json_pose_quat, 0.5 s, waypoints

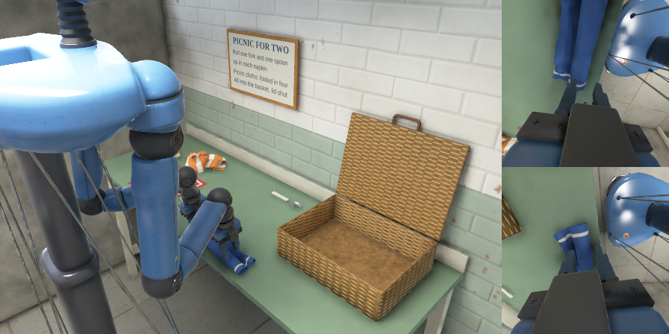R 337 -106 903, 13 0 -99, -99 1 -13, 38. L 341 84 903, 13 0 -99, -99 1 -13, 33. Base. Camera -274 -946 1772, 57 67 -47, 75 -66 -3
{"right": {"position": [0.337, -0.106, 0.903], "rotation": [0.046, -0.703, 0.709, -0.044], "gripper": 0.038}, "left": {"position": [0.341, 0.084, 0.903], "rotation": [0.046, -0.703, 0.708, -0.048], "gripper": 0.033}, "base": [0.000, 0.000, 0.000]}

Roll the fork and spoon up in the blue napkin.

{"right": {"position": [0.336, -0.118, 0.871], "rotation": [0.002, -0.704, 0.710, -0.003], "gripper": 0.028}, "left": {"position": [0.346, 0.107, 0.871], "rotation": [0.001, -0.706, 0.708, -0.001], "gripper": 0.023}}
